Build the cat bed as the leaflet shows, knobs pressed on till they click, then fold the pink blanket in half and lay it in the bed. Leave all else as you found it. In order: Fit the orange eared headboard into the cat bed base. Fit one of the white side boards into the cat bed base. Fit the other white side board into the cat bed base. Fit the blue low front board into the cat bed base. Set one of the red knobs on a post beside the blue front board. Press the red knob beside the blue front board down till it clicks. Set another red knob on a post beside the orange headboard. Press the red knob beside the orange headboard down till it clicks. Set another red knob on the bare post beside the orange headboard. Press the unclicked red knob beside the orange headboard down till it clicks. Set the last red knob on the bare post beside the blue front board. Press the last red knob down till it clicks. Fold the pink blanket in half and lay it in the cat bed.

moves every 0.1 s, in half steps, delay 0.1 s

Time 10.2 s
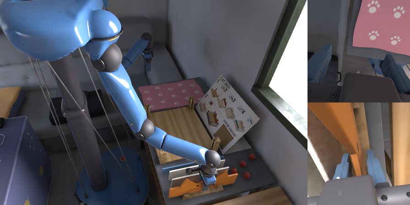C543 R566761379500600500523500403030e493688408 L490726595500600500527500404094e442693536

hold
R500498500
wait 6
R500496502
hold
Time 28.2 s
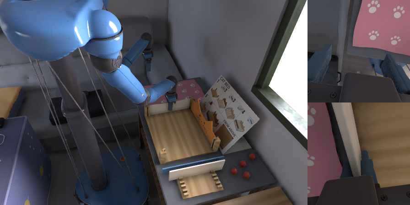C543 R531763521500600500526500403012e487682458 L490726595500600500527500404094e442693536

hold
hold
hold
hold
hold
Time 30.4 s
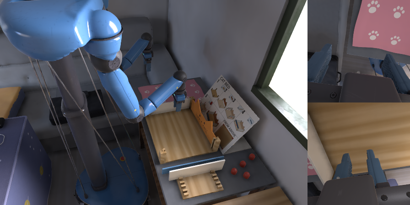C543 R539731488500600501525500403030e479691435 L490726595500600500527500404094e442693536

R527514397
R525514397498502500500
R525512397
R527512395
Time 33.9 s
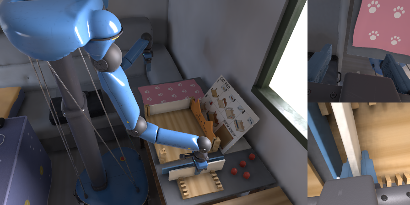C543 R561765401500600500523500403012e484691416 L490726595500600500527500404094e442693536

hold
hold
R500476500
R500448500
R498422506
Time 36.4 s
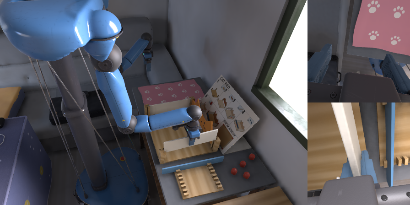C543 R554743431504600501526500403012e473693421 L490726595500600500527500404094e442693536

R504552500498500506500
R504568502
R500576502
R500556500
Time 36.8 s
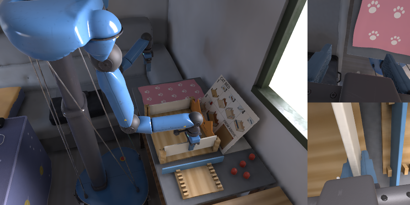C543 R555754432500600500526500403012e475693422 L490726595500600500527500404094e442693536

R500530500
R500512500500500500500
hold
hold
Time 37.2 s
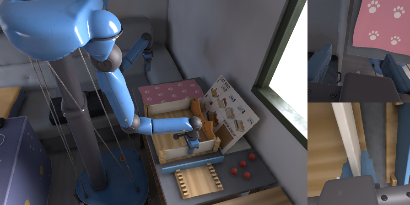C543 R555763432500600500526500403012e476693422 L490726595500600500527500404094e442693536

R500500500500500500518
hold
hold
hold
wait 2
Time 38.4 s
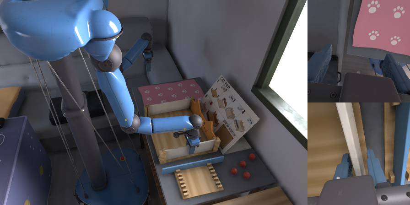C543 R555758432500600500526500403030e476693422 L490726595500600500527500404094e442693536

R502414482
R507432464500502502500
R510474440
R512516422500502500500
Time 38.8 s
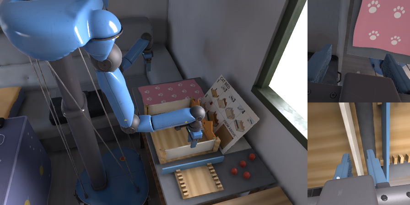C543 R555740428500600500525500403030e476693421 L490726595500600500527500404094e442693536

R514548426500504500500
R510562444
R505558468
R502546488
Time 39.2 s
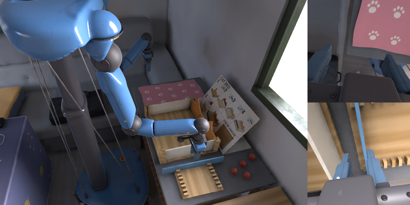C543 R558748413500600501523501403030e478692419 L490726595500600500527500404094e442693536

R500526498
hold
hold
hold
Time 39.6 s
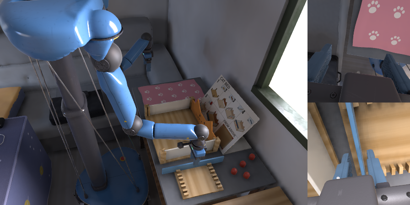C543 R558755411500600500524500403030e479692418 L490726595500600500527500404094e442693536

R500516500
R500534500
R500548500
R500554500
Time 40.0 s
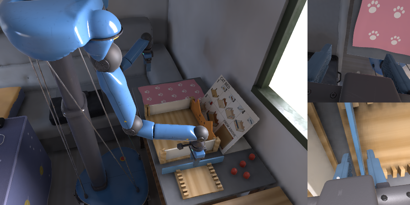C543 R558759411500600500524500403030e479692418 L490726595500600500527500404094e442693536

R500548500
R500534500
R500518500
hold
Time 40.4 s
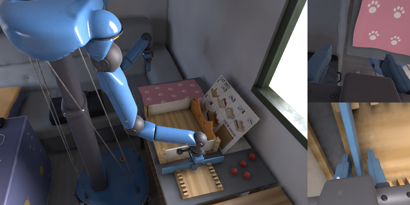C543 R558769411500600500524500403030e481692418 L490726595500600500527500404094e442693536

hold
hold
R500498500500502500470
hold
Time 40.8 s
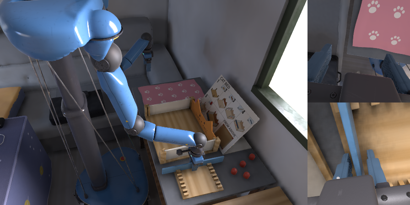C543 R558770411500600500524500403030e481692418 L490726595500600500527500404094e442693536

R500500500
hold
hold
hold
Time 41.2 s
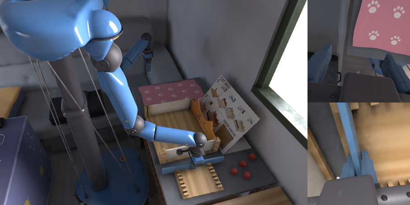C543 R558770411500600500523500403013e481692418 L490726595500600500527500404094e442693536

hold
hold
R500472500
R500444500
R496418502
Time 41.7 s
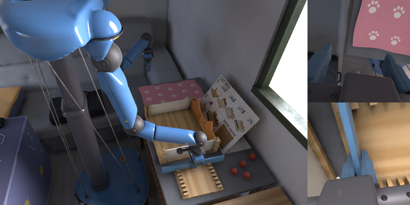C543 R558765411500600500523500403012e480692418 L490726595500600500527500404094e442693536

R494400506500504500500
R484398518500514500500
R471408529500522500500
R463436537500530500500
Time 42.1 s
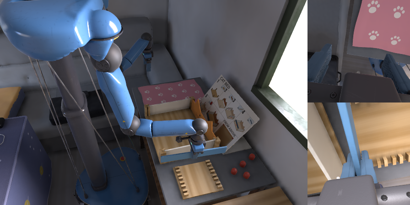C543 R556745414501600500516500401012e476693419 L490726595500600500527500404094e442693536

R457466543500534500500
R455486545502536500500
R455494545502538500500
R455498545500536500500
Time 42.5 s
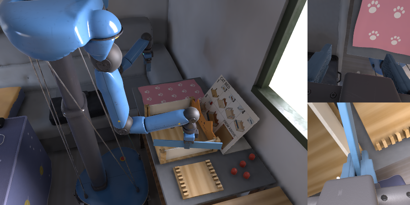C543 R546738423502600500489500401012e468694420 L490726595500600500527500404094e442693536

R455498545500536500500
R455498543500536500500
R455498543500536498500
R455498543500536498500
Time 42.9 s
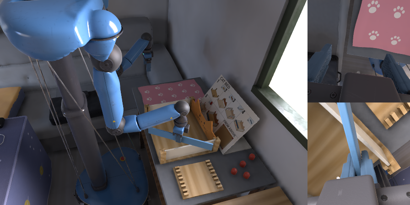C543 R537737433502600498462499407012e459694420 L490726595500600500527500404094e442693536

R455498545502536500500
R455498545502536500500
R455498543500536500500
R457498543500536500500
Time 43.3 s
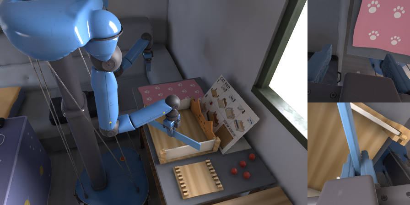C543 R527737443503600498438500421012e452694417 L490726595500600500527500404094e442693536

R455498545500538500500
R455496545500538500500
R455496543500536500500
R455498543500536500500
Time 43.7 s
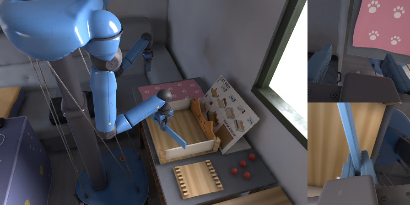C543 R517736453502600496419500442012e449693413 L490726595500600500527500404094e442693536

R455498545500536500500
R457500543500536500500
R461504539500532500500
R473518527502522500500
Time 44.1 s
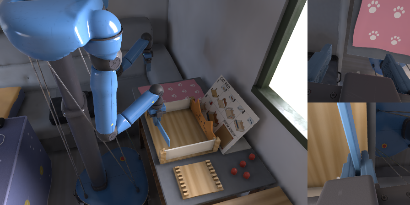C543 R507737462502600495406500466012e450693410 L490726595500600500527500404094e442693536

R486530514502512500500
R494522504
hold
R500500500
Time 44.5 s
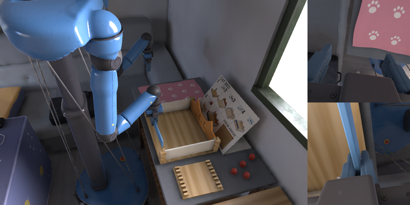C543 R504741465502600495404500474012e450693408 L490726595500600500527500404094e442693536

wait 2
R502504502
R502510502500500502500
R500520506
R498530510502500500500
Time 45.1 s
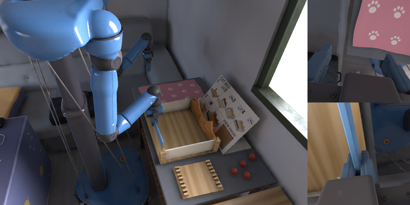C543 R504742465501600495404499474012e451693409 L490726595500600500527500404094e442693536

R498530508504500500500
R498528502506500500500
R500538500506500500500
R500552500504500502500
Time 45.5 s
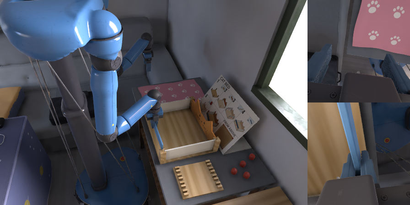C543 R504749466500600498403500474012e450693408 L490726594500600500527500404094e442693536

R500568500
R500576498502500500500
R500558498
R500532500
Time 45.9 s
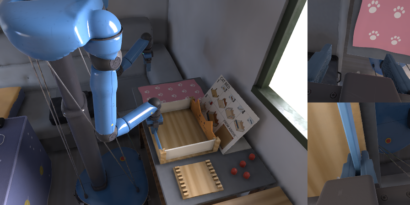C543 R504761466499600500403499474012e450693409 L490726595500600500527500404094e442693536

R500512500
R500502500
hold
hold
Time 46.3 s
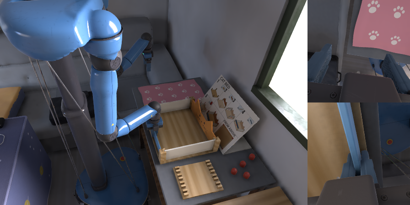C543 R504768466500600500403500474012e450693409 L490726595500600500527500404094e442693536

R500502500500500500518
hold
hold
hold
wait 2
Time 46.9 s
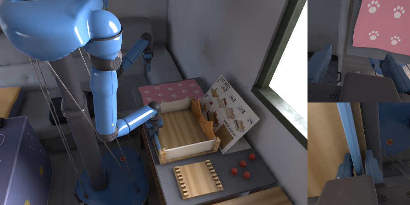C543 R504768466500600500403500474024e450693409 L490726595500600500527500404094e442693536

R500498500
hold
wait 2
R500476500500500500520
R502448500
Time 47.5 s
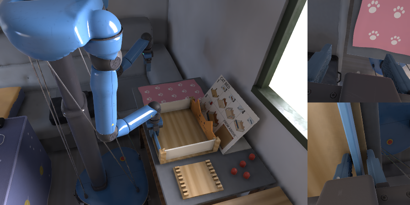C543 R504768466500600500403500474030e450693409 L490726595500600500527500404094e442693536

R508426494498496500500
R520416485496490500500
R543430471492482498500
R563452460486474496500
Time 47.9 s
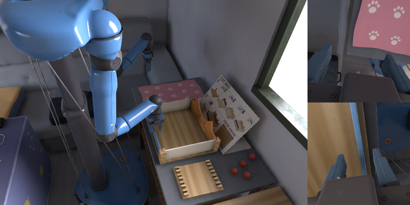C543 R506755465500600500404500472050e449693409 L490726595500600500527500404094e442693536

R573466454484470494500
R577470452484468492500
R577472452484468492500
R577474452484468492500
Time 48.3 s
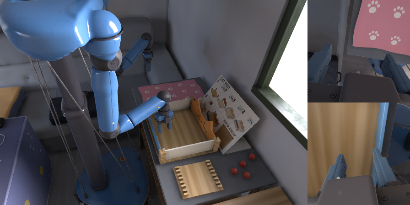C543 R521744455506599490413500451050e453694415 L490726595500600500527500404094e442693536

R577476452486468490500
R579478452486468488500
R579484454486468488500
R579488454488468488500
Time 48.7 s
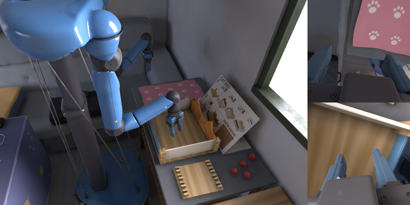C543 R538739445516597483427500431050e458694419 L490726595500600500527500404094e442693536

R579494454490468488500
R579498454490468486500
R579502454490468484500
R579504456490468484500
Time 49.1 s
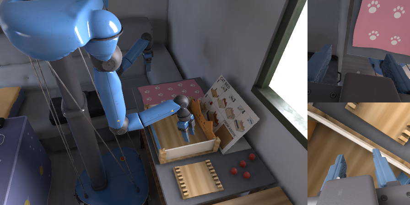C543 R555737435529594481446500416050e463694421 L490726595500600500527500404094e442693536

R579508456492468484500
R579512458492468484500
R579514458494468484500
R577514458494468484500
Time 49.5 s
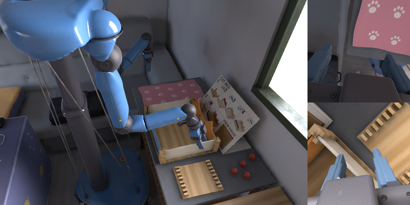C543 R572739426543589485467500406050e468694421 L490726595500600500527500404094e442693536

R573518460496470484500
R565524466498474486500
R541532477498484490500
R518538491498492494500
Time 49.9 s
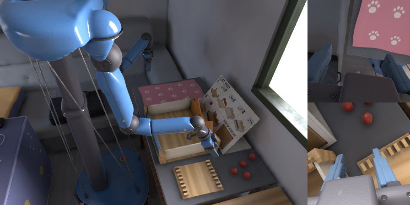C543 R588743417555583494489500401050e476693420 L490726595500600500527500404094e442693536

R506526498
hold
hold
hold
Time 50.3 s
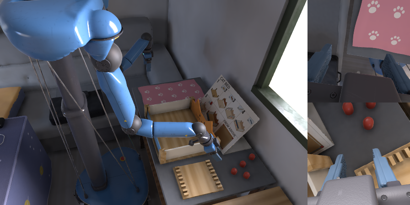C543 R591749416557582495492500400050e477693420 L490726595500600500527500404094e442693536

hold
B503491500
B507477499
B509465498
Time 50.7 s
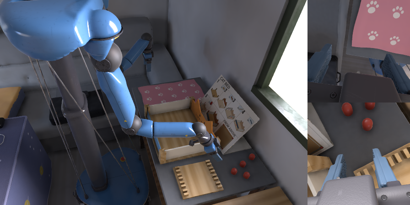C543 R591748415558582495492499400050e478693419 L491726593501600500527500404094e442693535

R506508488 B509464498
B507472499
B504487499
hold
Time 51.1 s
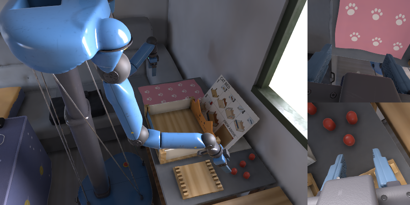C543 R600750399557582496492501400050e485693406 L500725578500600501526501404094e450693522

hold
hold
hold
hold
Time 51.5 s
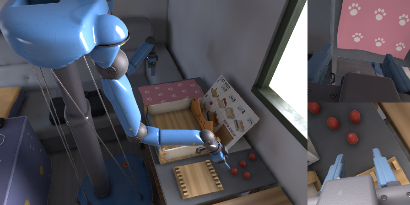C543 R598748403558582494492499400050e485693406 L498727582501600500526499404094e450693522

hold
hold
hold
hold
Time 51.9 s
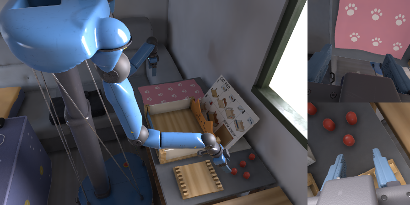C543 R599749400557582495491500400050e485693405 L500726579500600501526501403094e451693521

R518508510 B500500500
R544522511
R568536516
R575544520
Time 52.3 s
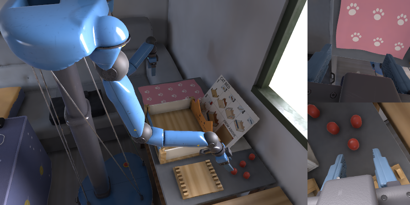C543 R605752403557582495491500400050e490692406 L499726580501600500526500404094e451693522

R553542519
R526534513
R506520506
hold
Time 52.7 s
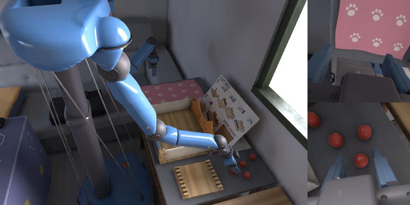C543 R615760406557582495491500400050e505687407 L499726580500600500526500403094e451693521

hold
hold
hold
hold
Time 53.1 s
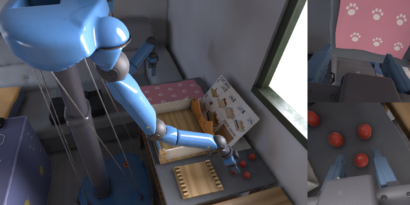C543 R615761406557582495491500400050e506686407 L499726580500600500526500403094e451693521

R500500500
R500500498
hold
hold
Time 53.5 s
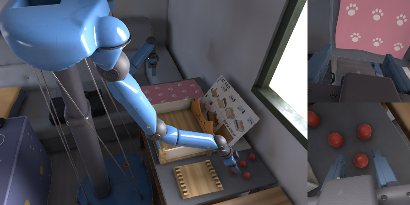C543 R615761406557582495492500400050e506686407 L499726580500600500526500403094e451693521

hold
R502518498
R502538498
R502544498
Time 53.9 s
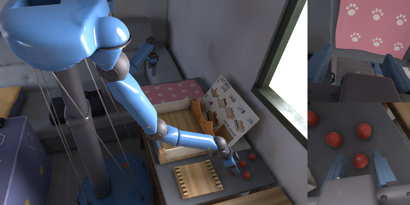C543 R615764405557582495492500400050e507686407 L499726580500600500526500403094e451693521

R500540500
R500522500
hold
R500498500
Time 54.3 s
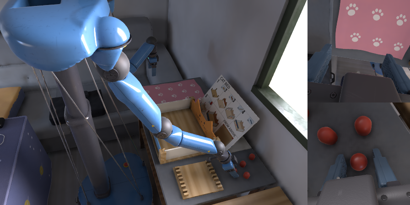C543 R616771405557582495491500400050e512683407 L499726580500600500526500403094e451693521

hold
R500500500500500500460
R500500500500500500460
R500500500500500500460
hold
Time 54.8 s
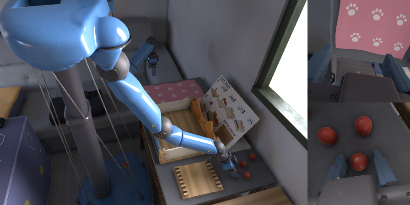C543 R616771405557582495491500400050e512683407 L499726580500600500526500403094e451693521

R500498500
R500498500500500500461
hold
hold
